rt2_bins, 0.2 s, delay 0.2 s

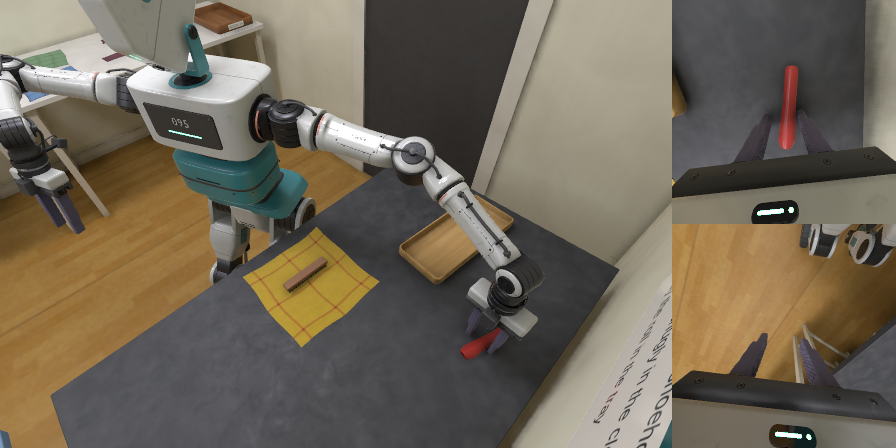R 389 -270 169, 15 0 -99, 0 100 0, 60. L 238 791 12, 0 0 -100, 48 88 0, 50. Base. Camera 696 648 836, -61 -29 -74, -38 92 -5

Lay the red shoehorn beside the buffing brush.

0 128 128 128 128 128 128 135 126 134 128 128 128 101 236 128 128 128
